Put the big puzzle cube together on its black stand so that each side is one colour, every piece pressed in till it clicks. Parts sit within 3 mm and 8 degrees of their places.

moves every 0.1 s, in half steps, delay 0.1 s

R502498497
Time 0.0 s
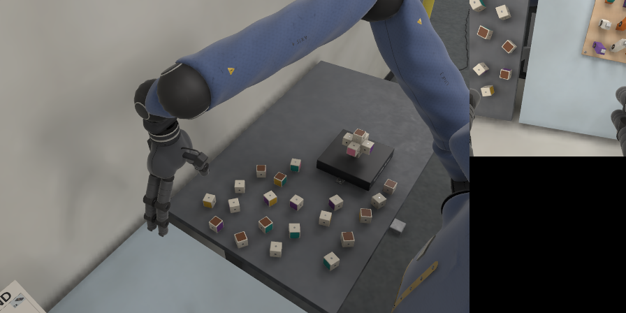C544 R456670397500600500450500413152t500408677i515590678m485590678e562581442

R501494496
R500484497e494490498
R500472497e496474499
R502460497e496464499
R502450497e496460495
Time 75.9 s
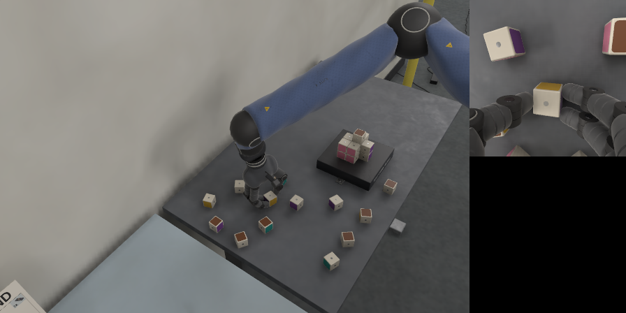C544 R508744457518598512417521448031t500472677i515525678m485525678e590611455

Rt500506498i500496499
R501496498
R502488499i500496499
R507474498496496499500m500496499
R516454501485486500500
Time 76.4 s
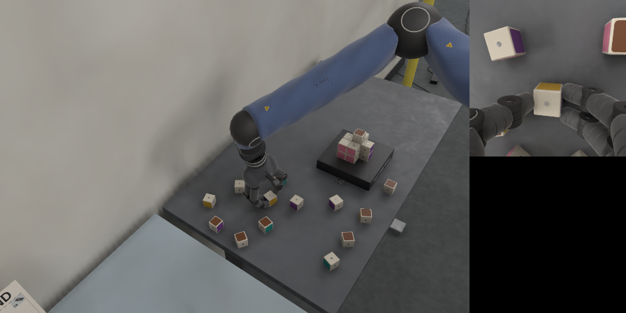C544 R508744457518598512417521448029t500474676i515525678m485525678e590611455

R528436504474474503500
R539428508463462506500t500506499i500494499
R543428509455454510500m500495498e582474539
R545430509452450513500t500507498i500493498e585480538
R546432508453450517500m500494498e579484534
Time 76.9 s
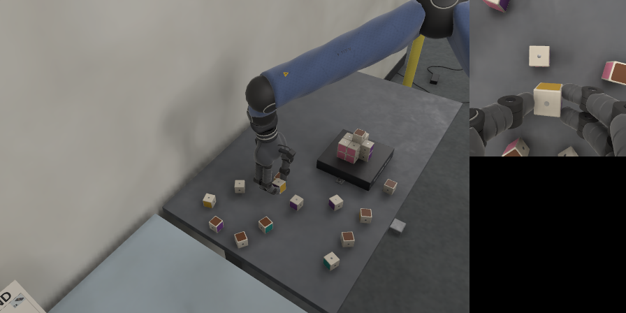C544 R517726458513598487439498421028t500474676i515524678m485525678e612601465

R548432508454452522500i500493498e577486529
R550432509455454524500t500507498m500494499
R550434509454454528500
R549434511455454530500
R550436509456458535500
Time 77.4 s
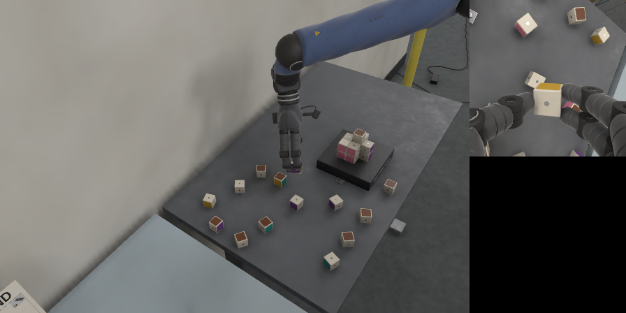C544 R530708460506587452484453413028t500474676i515524678m485525678e633597472

R550436509457460537500
R552434509459464540500
R548436508463468539500
R540448506472476529500
R529460502482486520500
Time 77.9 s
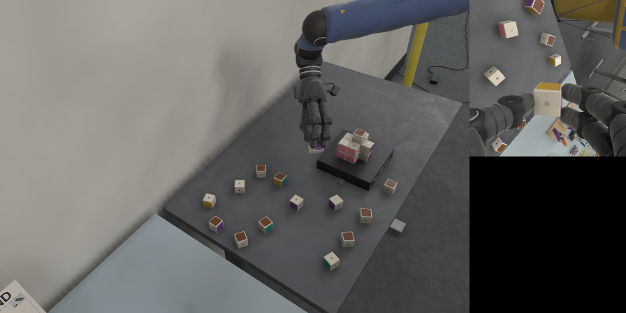C544 R543691463500566425532429437028t500474676i515524678m485525678e648595474

R515478498489494509500
Rt500506498m500495498
Rt500505499i500495498m500496499
hold
hold
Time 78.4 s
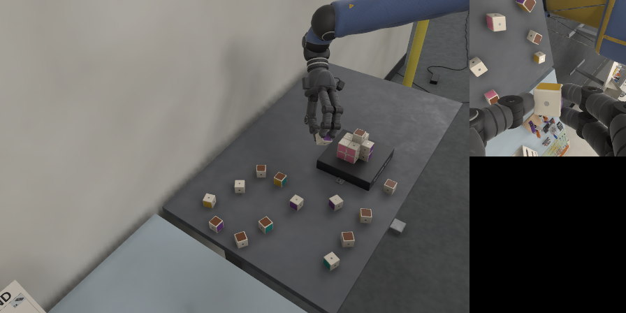C544 R546687463499561421539427443028t500474676i515524678m485525678e650595475

hold
hold
R500498494
hold
hold
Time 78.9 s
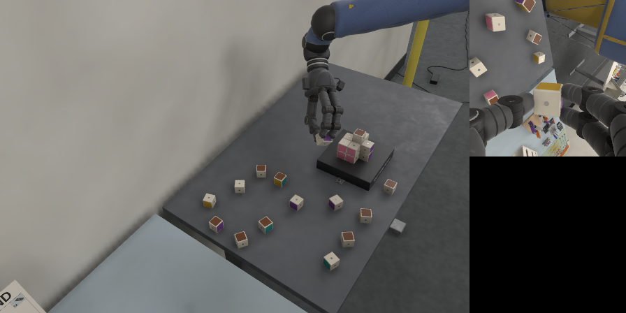C544 R546687463499561421539427443028t500474677i515524678m485525678e650595475

hold
R513492504506498502500
R531488514511496505500
R553490524522496511500
R569498533531494514500e564462488
R576504538537492515500e574480497
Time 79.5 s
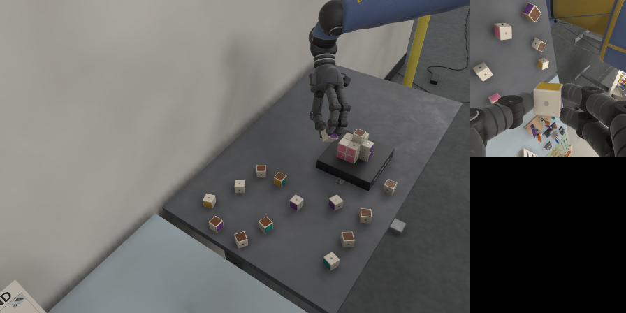C544 R553687466498568426543434438028t500474677i515524678m485525678e657589473

R574514537538490513500t500506498i500494498e581506508
R574520539540488512500t500507498i500493498m500495498e586520511
R574524539540486512500m500494498e591516504
R574526537540486512500e591524504
R571528536541486510500e589524502
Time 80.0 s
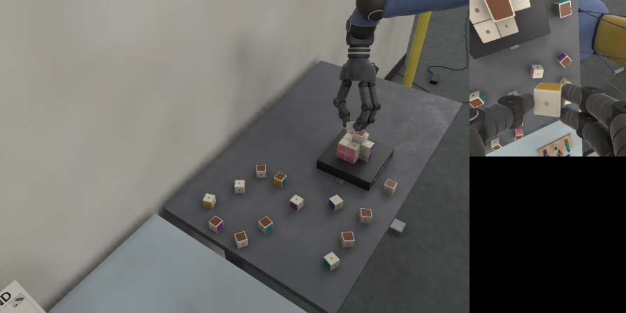C544 R573692478492588453557466425028t500474676i515524678m485524678e683590474

R570534538541486508500e583516494
R565540534539486508500e582530498
R561548533539486508500e580548503
R554554535542488506500e572548503
R539564529541488504500e555548506
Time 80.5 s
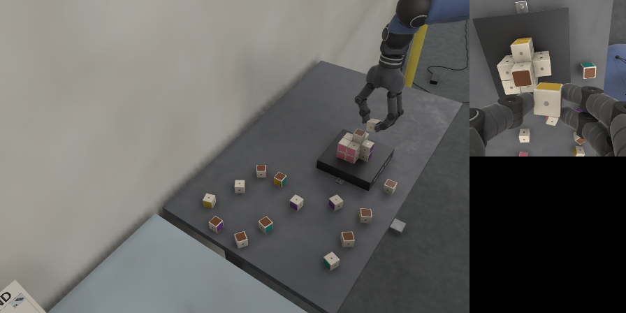C544 R593705491487599490569502428028t500474676i515524678m485524678e711600474

R523568520537488503500e540560514
R505558510527492502500e518552516
R497542503518494501500e503532511
R494522498e500514506
Rt500506498m500496499
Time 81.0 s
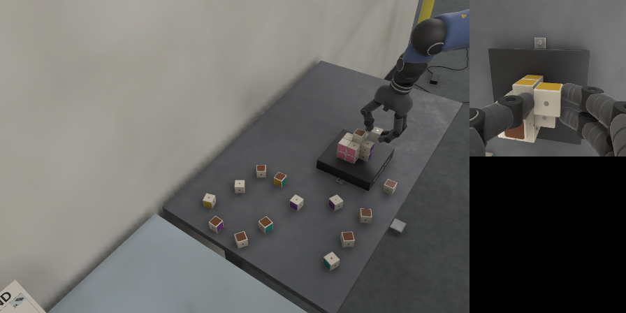C544 R597719496484598513575520437028t500474676i515524678m485524678e715609476

Rt500505499i500494499
Ri500495499m500497499
hold
hold
hold
R498496499
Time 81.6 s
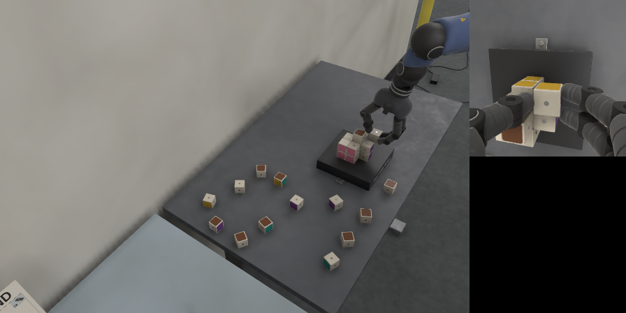C544 R597720496484598514575521437028t500474677i515524678m485525678e715610476

hold
hold
hold
R493502496500502500500
R487504494500504500500
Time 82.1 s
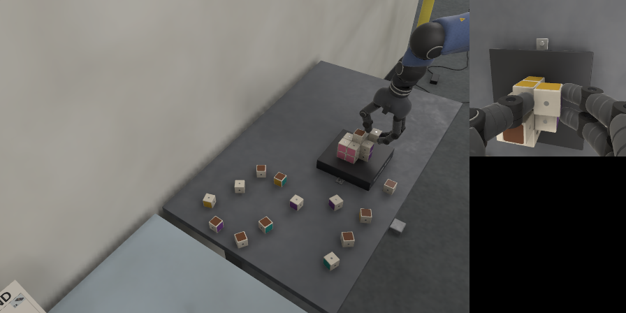C544 R596720496484598514574521437028t500474677i515524678m485525678e714610477

R487506494
R490506497
R494502498
R496498499t500504499i500496499m500497500
R496498499t500501500i500499500m500499500
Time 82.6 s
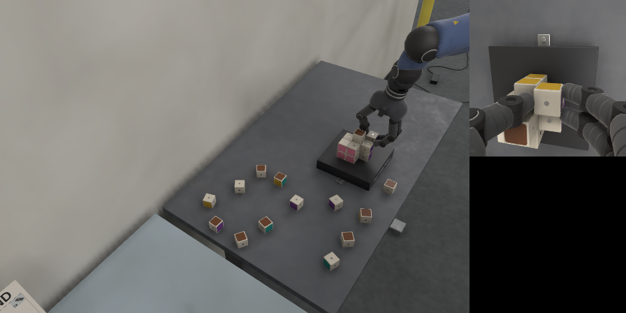C544 R594722496484598514574521436028t500474677i515524678m485525678e712610478

R494500500t500499500i500501500m500501500
R494502498501500502500t500497500i500502500m500502500
R497502497505500506500t500496500i500502500m500502500e522530504
R499506496511500514500e545554503
R502510494515502519500m500501500
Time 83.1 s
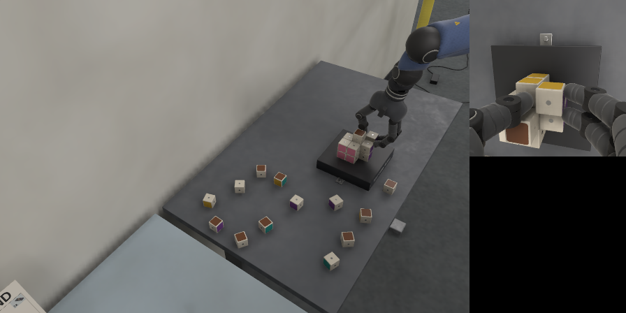C544 R594723496480597517573526437036t500470677i515528679m485530678e716615478

R504510493518502524500i500500499
R505508491518500524500
R502506492516500517500i500499499m500498500
R500502494509500511500m500498500
R502500492505500506500m500497500
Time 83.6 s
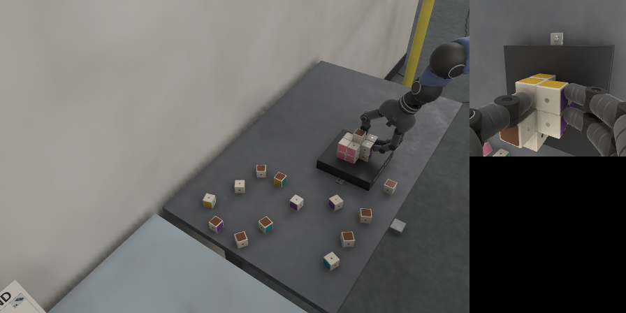C544 R594725495466589529567545441037t500470677i515528678m485530678e728623476

R507498492t500498500i500502501m500499500
R509490490492500491500
R514482488486500483500m500501500
R527484481489500486500i500501500m500501500
R537492474m500501500
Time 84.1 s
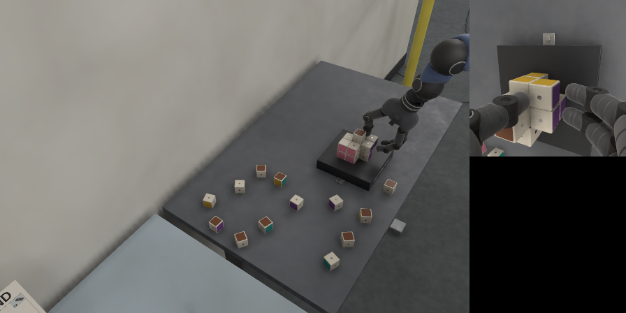C544 R598723493471593524569538439039t500468677i515530679m485529678e729622475

R529498481m500501500
R511502493
R497510497e498502501
R494516498e499502502
R497516497
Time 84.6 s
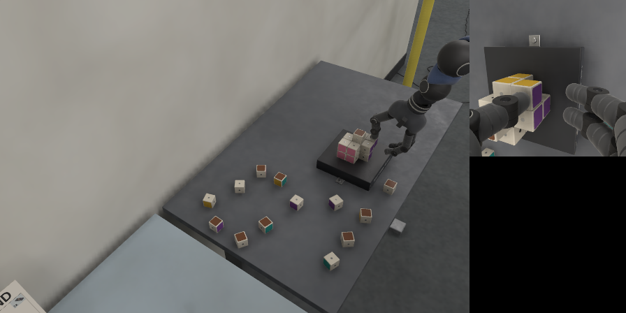C544 R602725491471593524569538439039t500469676i515530678m485530678e731623474

R497520497
R497520497
hold
hold
R497506497t500497501i500503499m500503500
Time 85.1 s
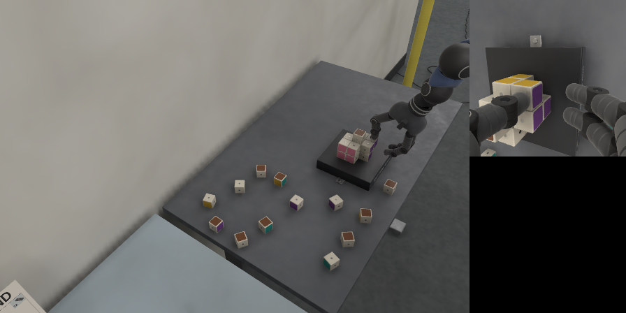C544 R602725490470592526568540439040t500468676i515530678m485530678e732624474

R497492495i500503500
R493464489493508496500t500497502i500502500
R484434476490520497500t500498501
R459428456489536497500t500499500
R434442442485550495500t500501499
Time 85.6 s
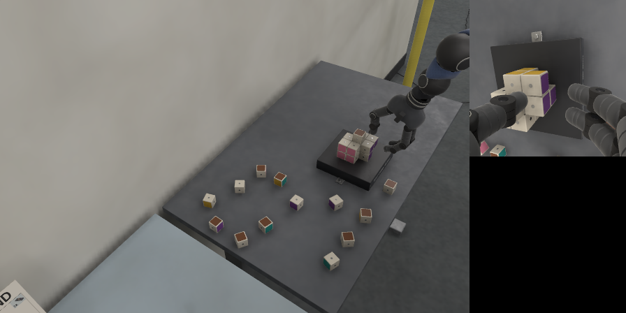C544 R599717487474593524562535430046t500465677i515533678m485533678e728620475

R415470443485554495500
R411494448487552496500
R411510450489552497500e351464516
R408516451490552497500e349472509
R406522451493554496500e346484504
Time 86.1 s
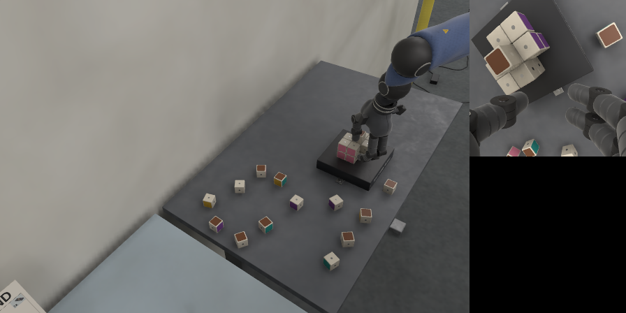C544 R574714472490597521516523404045t500466676i515533678m485533678e682602480

R404526452493556496500e346498500
R400532451495558496500e345508493
R397536452497560497500e341518486
R397540452499560496500e344526478
R395542452501560496500e344534470
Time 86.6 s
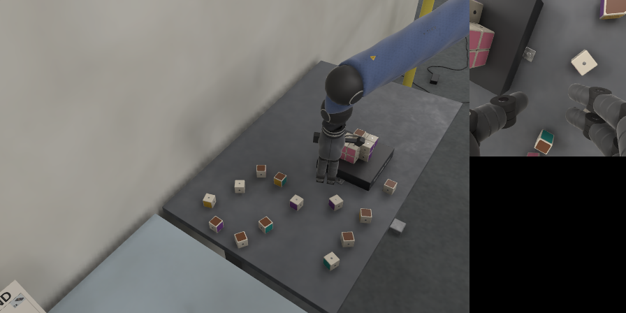C544 R547724459505598518463519409045t500466676i515533678m485533678e638603476

R397546452504558495500e352544466
R418540461503544497500e384526463
R446530471502526499500e422500462
R473512486502512501500e461492476
hold
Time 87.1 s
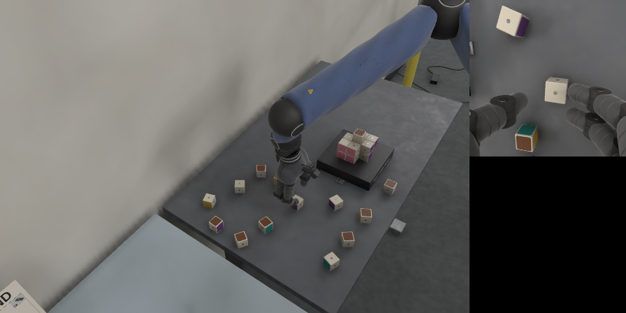C544 R528734451515598516435522427045t500466676i515533678m485533678e612607467

hold
hold
R501516498e492496493
R501532498500498500500e485490487
R501536498e485504493
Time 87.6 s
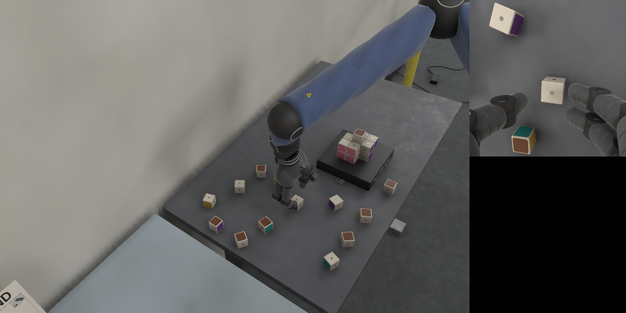C544 R528738451515598516435522427045t500466676i515533678m485533678e608605465

R501534498t500503500i500497500m500497500
R501526498m500498500
R501516498i500497500m500497500
R499506496t500505500i500495500m500495500
R499500496i500495500
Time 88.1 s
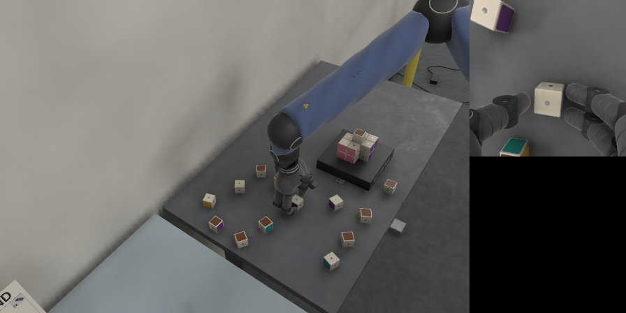C544 R528744451514598516435522427038t500469676i515529678m485530678e607609465

Rt500505500i500495500m500495500
R501500498t500505500i500495500m500495500
Rt500500501i500499500m500495500
Rt500502499i500498499m500499499
Rt500506498i500496499m500497499
Rt500509497i500495498m500496498
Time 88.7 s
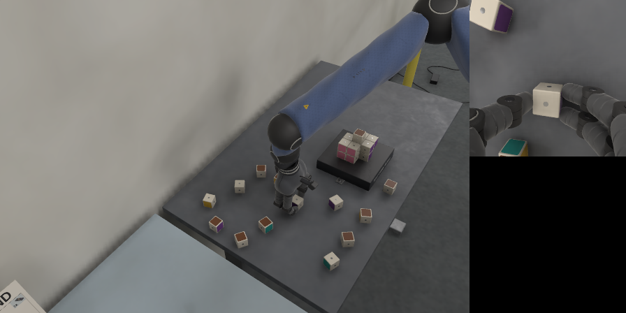C544 R528744451514598516435522427030t500473677i515525678m485525678e607609465

R501496498
R501486498500498500500i500494499m500495499
R504470499496496501500m500494499
R510446503485486500500i500493498
R516428509475474501500e563468519
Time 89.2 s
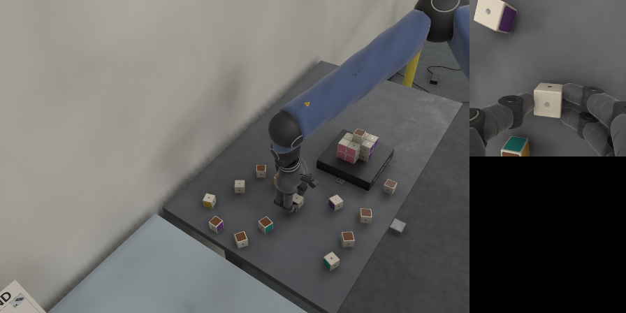C544 R528742451514598515436520426028t500475676i515525678m485525678e609607466

R521420515465464504500e582472527
R523416515458458506500e588478528
R523416515455456510500e584484525
R520414516456454514500e577488521
R523416515457456518500e568492516
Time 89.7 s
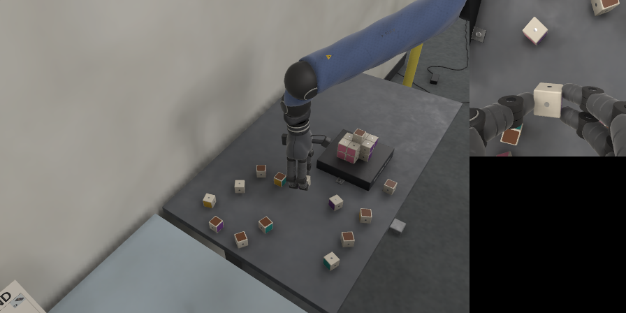C544 R534721454509599487465491407028t500474676i515525678m485525678e630599472

R523416515458458521500
R523418515458458523500
R522418517459458525500
R523418515460460530500
R523418515459462532500
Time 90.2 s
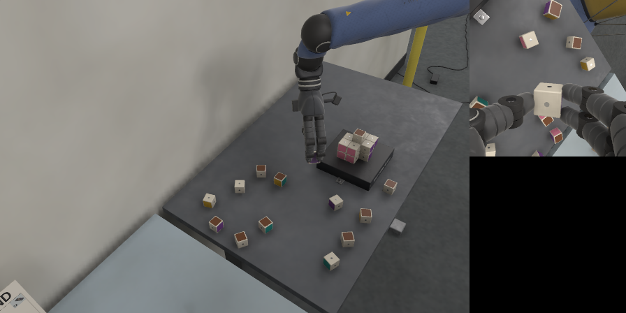C544 R540698458502588453510453412028t500474676i515525678m485525678e647596475

R523418515461466534500
R521420513465470533500
R520436510473478527500
R513452506482486518500
R508476502491492508500
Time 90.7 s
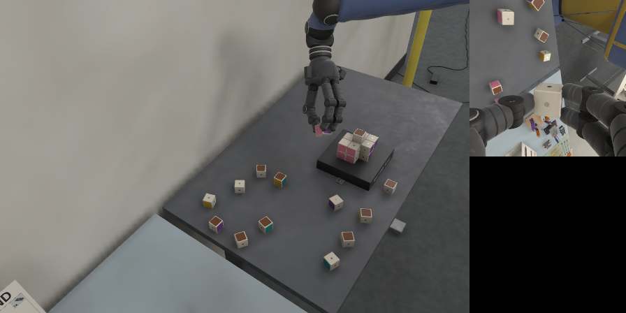C544 R546678462496569427549438439028t500474676i515525678m485525678e654591474

R501490498
hold
hold
hold
hold
R500498494
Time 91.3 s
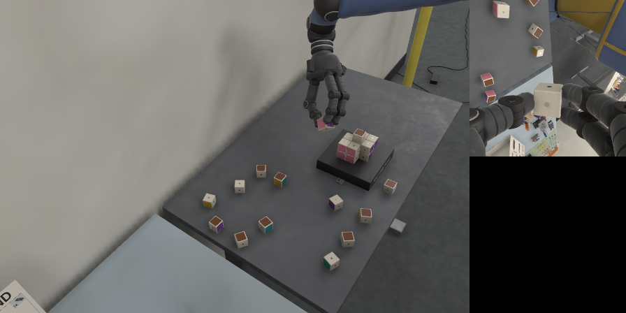C544 R547675463496566425553437443028t500474676i515525678m485525678e654589473

hold
hold
hold
R515500500506500502500
R530506505511498505500
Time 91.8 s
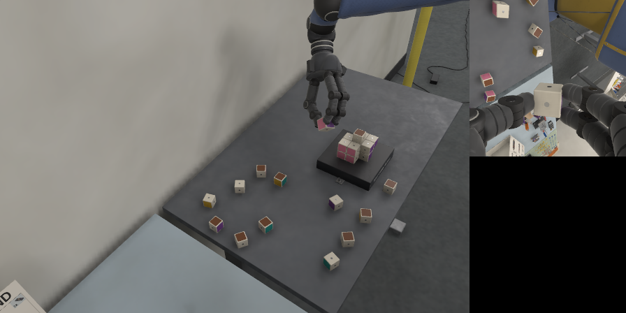C544 R547675463497566425553438443028t500474676i515525678m485525678e654589473

R547520510522496509500e555484498
R557536513534494510500e571486499
R559544513540494512500e579504507
R556552515543492511500e578518511
R554556516543490511500e576528512
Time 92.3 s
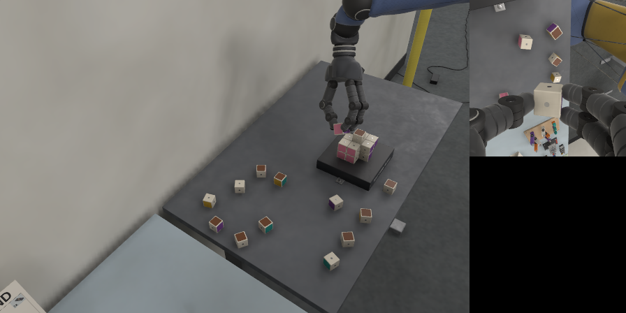C544 R561685467493583445561460432028t500474676i515525678m485525678e672588474

R552558514543490511500e572528509
R550558513543490509500e566518503
R548558513546490508500
R548562514544490507500e556532509
R547564518544490507500e553544512
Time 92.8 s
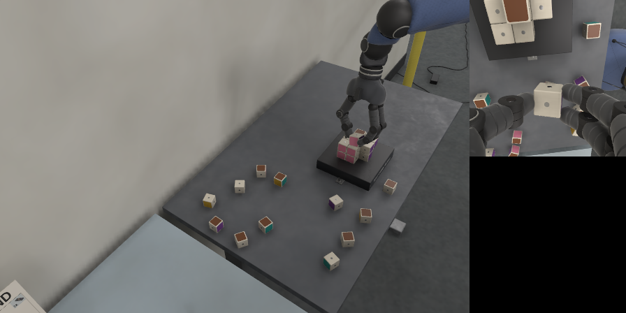C544 R575702473488597481570495429028t500474676i515525678m485525678e691593475

R542566521543490504500
R537564522541490504500
R526552518530494503500
R517536512518496501500e514530510
R508518507e508524509
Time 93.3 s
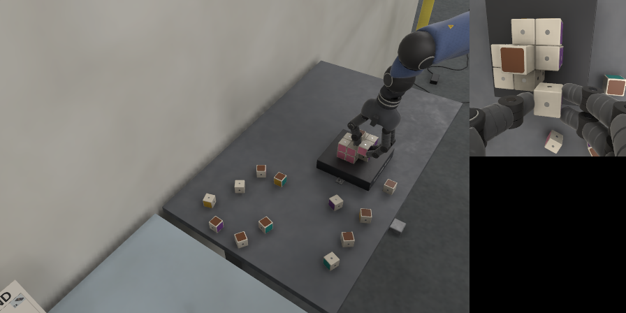C544 R584719480483598513575521438028t500474676i515525678m485525678e702603478

R504506501504500499500e505516506
hold
R499496496
hold
hold
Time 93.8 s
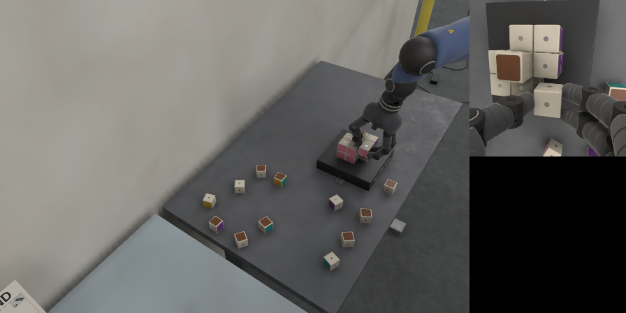C544 R585720481484598515576522438028t500474676i515525678m485525678e702604478

hold
R498496499
hold
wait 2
R499500504496502499500
R498504512492504498500
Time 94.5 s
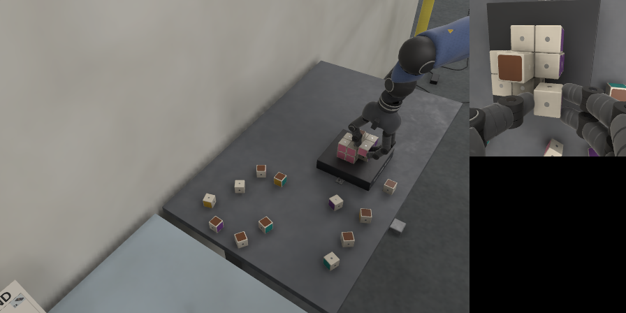C544 R585720481484598514575522438028t500474676i515525678m485525678e701605478

R498506512494502498500
R498506508t500505499i500494499m500494498
R498504501
Rt500504499i500496499m500496498
R496498499t500502499i500498499m500498499
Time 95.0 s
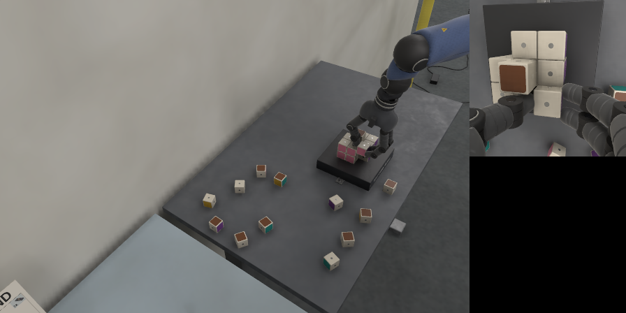C544 R584722484485598511575519436028t500474676i515525678m485525678e701606479

Rt500499500i500501500m500501501
R498498499501500502500t500498500i500502500m500502501
R500500500505500506500t500497500i500502500m500502500
R503504497511500514500
R504506495515500519500e560548503
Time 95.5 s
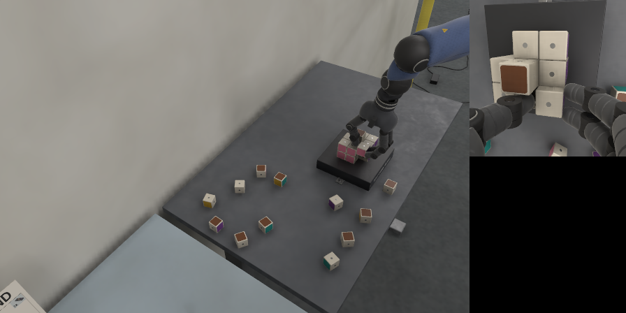C544 R584723484482597514574522437034t500472676i515529679m485529679e704608479

R506508493518500524500e572568503
R508508494518500524500i500500499e571564499
R506506495515500519500
R502502494509500511500
R504502493505500506500
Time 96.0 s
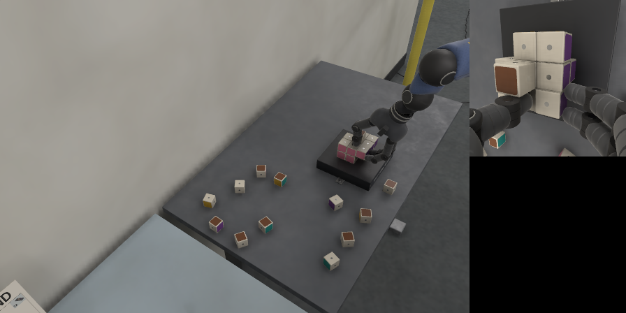C544 R585725484465590527568544442035t500471676i515529678m485529678e718620479

R507498492500500500500t500498500i500502500m500501500
R509490490493500489500m500502500
R513482485486500483500
R523484473489500486500
R531492467t500499500
